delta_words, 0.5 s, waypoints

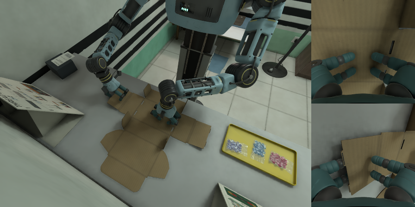R -193 651 484, 33 93 -17, 82 -37 -43, 30, tips 19 -23 109, 19 23 109, -19 23 109, -19 -23 109. L 43 658 358, 0 100 0, 89 0 -46, 29, tips 19 23 108, 19 -23 108, -19 -23 108, -19 23 108. Base. Camera 653, -1 82 57, 100 1 0

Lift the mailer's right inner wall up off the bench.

R right 14 up 5 near 8 tipaway 0 open 1t500499500i500500500m500500500r500500500 L right 1 down 7 tipaway 0 open 1t500500502i500500502m500500502r500499502
